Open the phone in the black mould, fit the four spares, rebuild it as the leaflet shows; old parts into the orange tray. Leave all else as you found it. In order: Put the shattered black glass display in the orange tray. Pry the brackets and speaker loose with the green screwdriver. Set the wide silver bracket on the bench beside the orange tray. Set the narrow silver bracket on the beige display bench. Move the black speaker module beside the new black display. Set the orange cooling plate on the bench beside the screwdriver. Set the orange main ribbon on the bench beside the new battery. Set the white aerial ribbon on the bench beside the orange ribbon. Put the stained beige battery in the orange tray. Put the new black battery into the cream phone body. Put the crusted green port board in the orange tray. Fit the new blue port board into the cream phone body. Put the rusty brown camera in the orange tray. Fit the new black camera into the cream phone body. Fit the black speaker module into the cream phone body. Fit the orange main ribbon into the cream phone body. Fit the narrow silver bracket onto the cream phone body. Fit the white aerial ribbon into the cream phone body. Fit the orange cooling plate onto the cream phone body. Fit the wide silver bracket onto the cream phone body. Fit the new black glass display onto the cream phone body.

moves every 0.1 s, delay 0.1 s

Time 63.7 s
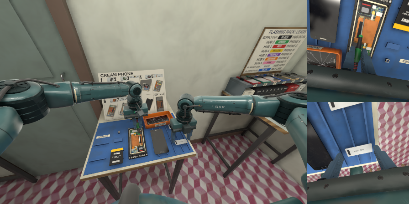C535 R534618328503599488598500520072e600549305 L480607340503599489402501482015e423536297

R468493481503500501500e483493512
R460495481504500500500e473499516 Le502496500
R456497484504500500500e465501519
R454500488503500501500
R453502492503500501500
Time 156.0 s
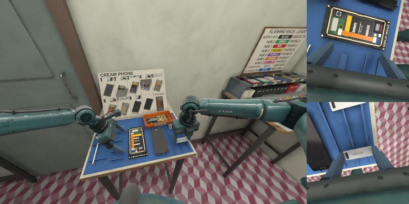C535 R535617328500600500598500520065e605550301 L462612324549587510519501402108e381540271

L457501484
L460504485
L465504487e487502472
L473503490e492499480
L481502494
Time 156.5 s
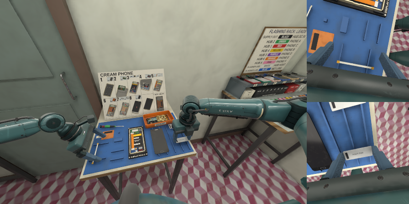C535 R535617328500600500598500520065e605550301 L439613316549587510519501402108e370543252

L490502497
hold
hold
hold
hold
L501505500
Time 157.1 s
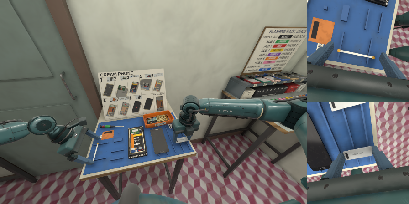C535 R535617328500600500598500520065e605550301 L434614314549587510519501402108e369542248

L501509499500501500500
L500509499
L500506500
L500504500
L500504500
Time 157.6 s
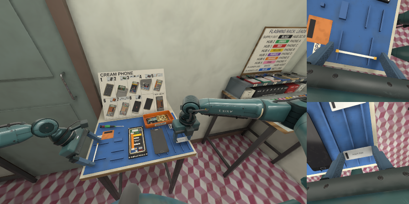C535 R535617328500600500598500520065e605550301 L434617314549587510518501402108e369544249

hold
hold
hold
L500500500500500500489
hold
hold
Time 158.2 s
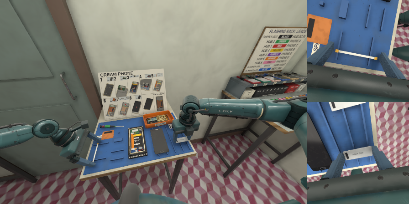C535 R535617328500600500598500520065e605550301 L434618314549587510518501402102e369544249

hold
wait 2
L500498500
L500495500
L500492500
L500491500
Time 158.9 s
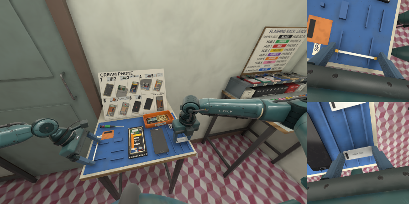C535 R535617328500600500598500520065e605550301 L434617314549587510518501402100e369544249

L500493500
hold
hold
hold
L507498502
L516496505
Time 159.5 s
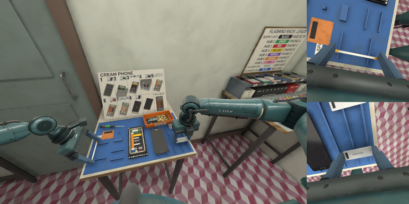C535 R535617328500600500598500520065e605550301 L434614314549587510518501402100e369543248

L526495510
L534495513e513494529
L542496515e517493534
L545497516e522494537
Re500499500 L546500516e526497538
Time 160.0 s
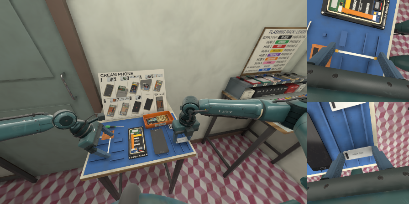C535 R535618328500600500598500520065e605550302 L452612320549587510518501402100e374541261

L546501517e529497537
L543503515
L538505514
L530503511
L521502507
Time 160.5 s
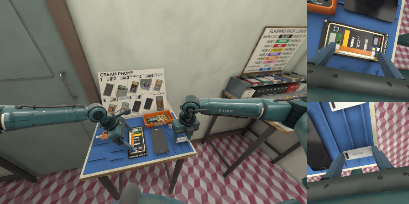C535 R535617328500600500598500520065e605550301 L475613328549587509518500402100e390540280

L510501504
L503500502
L500500500
hold
hold
L499504500500499499500
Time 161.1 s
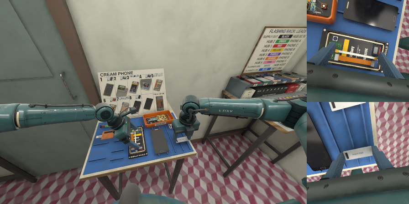C535 R535617328500600500598500520065e605550301 L479613329549587510518500402100e394541284

L499507499
L499507499
L500505500
L500504500
L500503500
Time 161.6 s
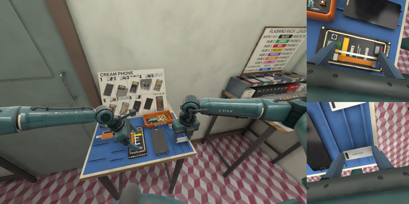C535 R535617328500600500598500520065e605550301 L479616329550586510519500402100e394543283

L500502500
hold
hold
L500500500
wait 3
L500500500500500500507
hold
hold
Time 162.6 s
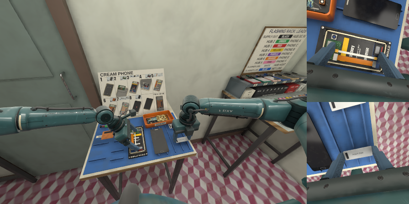C535 R535617328500600500598500520065e605550301 L479616329550586510519500402105e394543283

hold
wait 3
L500499500
L500498500
L500496500
L500496500
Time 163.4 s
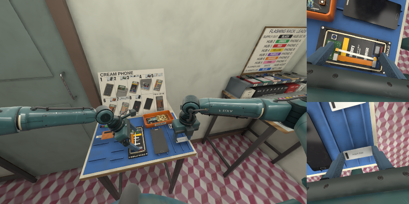C535 R535617328500600500598500520065e605550301 L479616329550586510519500402107e394543283

hold
hold
hold
L500500500501501500479
L500500500501503500500
L500501500500504500500
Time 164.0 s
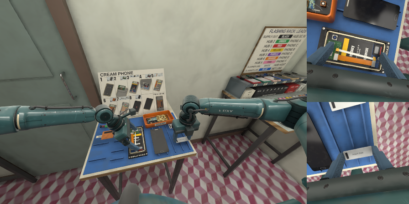C535 R535617328500600500598500520065e605550301 L479615329550586510519501402107e393542283

L500501500500504500500
L500501500
L500502500
L500503500
L500504500
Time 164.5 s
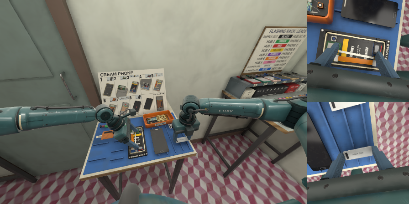C535 R535617328500600500598500520065e605550301 L479616329550586508514501401086e394544283

L500502500500497500500
L499502500500494500500
hold
L499503500
L499506499499500501500
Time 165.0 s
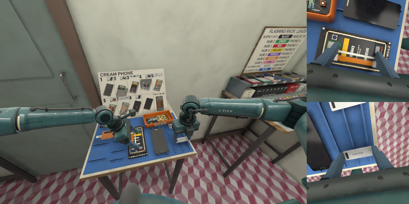C535 R535617328500600500598500520065e605550302 L479616329550586511519502402086e393543283

L498508498
L498509498
hold
L498508498
L499505499
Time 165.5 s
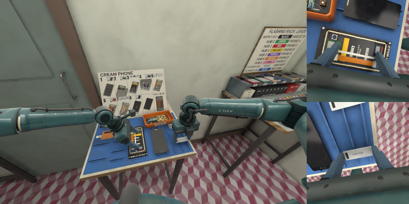C535 R535617328500600500598500520065e605550302 L479616330550586511519501402086e393544283

L499500499
L500495500
L500495500
L501497500
Le502495501
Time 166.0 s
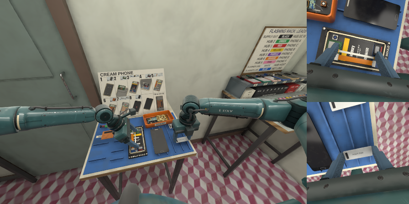C535 R535617328500600500598500520065e605550301 L479615329550586510519501402086e393543283

hold
hold
hold
hold
L496498502500495500483
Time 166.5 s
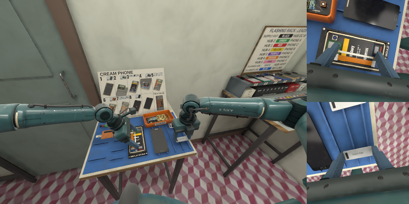C535 R535616328500600500598500520065e605549301 L479614329549586510519501402086e394540283

L490495503500490500500
L483495505500483500500
L477496507500476500500
L472496509500470500500
L470496509500468500500
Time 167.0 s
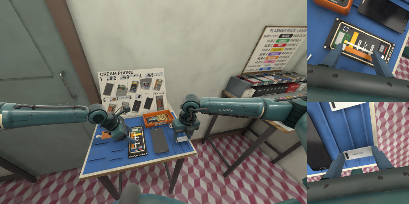C535 R535616328500600500598500520065e605550301 L472612331545586522543501410069e390536280

L469497510500467500500
L469499510500466500500
L468501510500465500500
L468501510500466500500
L468502510500466500500e499504500
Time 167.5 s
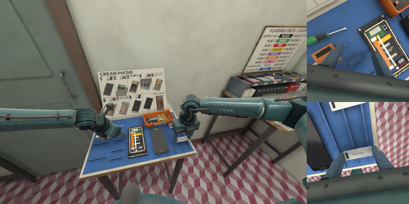C535 R535616328500600500598500520065e605550301 L455611337524586545587501452069e385534274

L469503510500466500500e500503502
L472504509500469500500e501505503
L475504507500473500500e503505504
L482505505500480500500e502504503
L489507504500488500500e502504503
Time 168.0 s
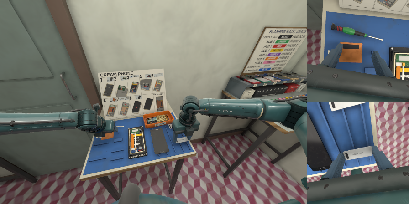C535 R535617328500600499598500520065e605550301 L439614342495586551600501508069e385537275

L495505502500495500500
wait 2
L500500500500500500500
hold
L500503499
L501508499501500500500
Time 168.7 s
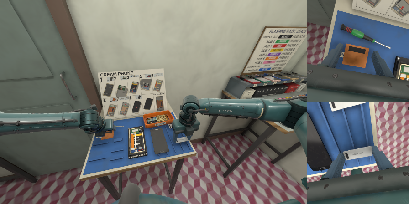C535 R535617328500600500598500520065e605550301 L436615343490586550598500520069e385539275

L501510499
L500508500
L500505500
L500505500
hold
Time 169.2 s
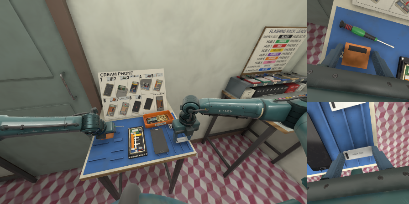C535 R535617328500600500598500520065e605550301 L436619343490586551598500520069e386541276

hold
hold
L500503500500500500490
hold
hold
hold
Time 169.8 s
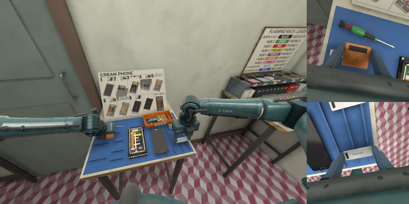C535 R535617328500600500598500520065e605550302 L436619343490585551598500519061e386541276

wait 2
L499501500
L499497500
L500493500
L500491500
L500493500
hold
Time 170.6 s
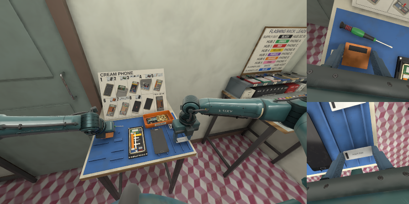C535 R535617328500600500598500520065e605550301 L436617343490585551598500520062e385540275

hold
hold
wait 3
L500499500500500500510
L500497500
hold
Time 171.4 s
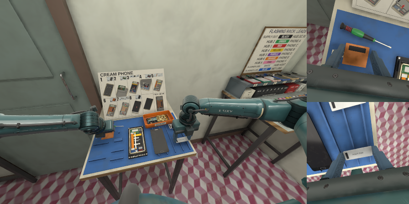C535 R535617328500600500598500520065e605550301 L436616343490585551598500520065e385540275

hold
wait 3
L500505500
L500510500499500500500
L500509500
L500506500
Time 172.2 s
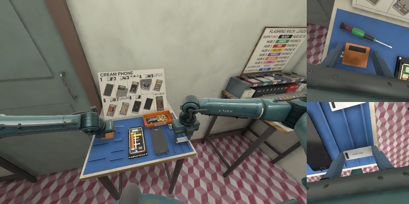C535 R535617328500600500598500520065e605550301 L436618343490586550598500520069e385541276

L500505500
L500504500
hold
hold
L500503500500500500490
hold
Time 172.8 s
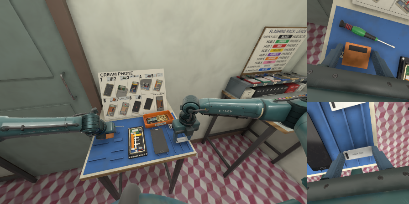C535 R535617328500600500598500520065e605550302 L436619343490586550598500520069e385542276

hold
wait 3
L500501500
L500497500
L500494500
L500491501
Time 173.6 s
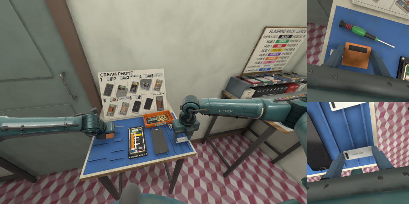C535 R535617328500600500598500520065e605550301 L436619343490586550598500520061e385542276

L500493500
L500496500
hold
hold
hold
